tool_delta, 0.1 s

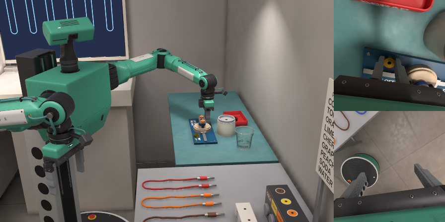R -286 556 878, 0 100 0, -38 0 -92, 110. L 190 786 1768, 0 100 0, 7 0 -100, 23. Base. Camera 812, -1 38 92, 100 2 0

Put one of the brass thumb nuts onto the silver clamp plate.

R500500500500500500500 L500500479500500490477 B500500500
